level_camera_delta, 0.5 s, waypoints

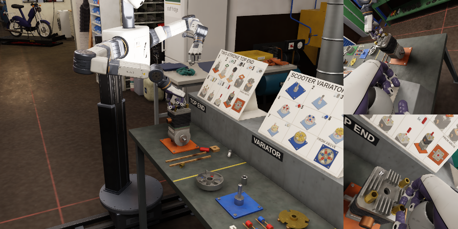R 19 574 1537, 0 100 0, 95 0 31, 2, tips 16 34 106, 18 57 108, 7 43 66, -10 40 59, -21 39 53. L 124 466 2007, -1 100 0, 36 0 93, 15, tips 17 -26 106, 17 -68 107, 7 -43 74, -10 -40 66, -22 -40 59. Base. Camera 787, 0 36 93, 100 1 0

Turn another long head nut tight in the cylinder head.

R499501501499583500498t505515491i504484489m500501497r500502497l500502498 L500500500500500500499t500500500i500500500m500500500r500500500l500500500 B500500500
